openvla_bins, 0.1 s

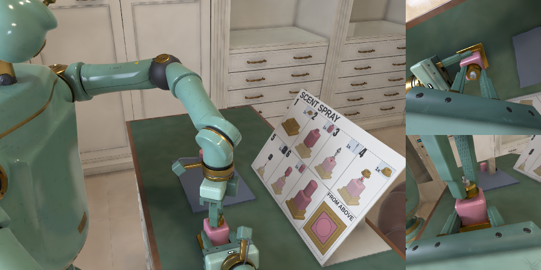R 33 238 801, -27 -27 92, 96 -14 24, 50. L 31 189 779, 0 87 48, 30 -46 84, 29. Base. Camera 639, -1 -87 -49

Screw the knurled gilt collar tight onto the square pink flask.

128 128 128 128 128 128 91 128 128 128 129 128 128 109 128 128 128
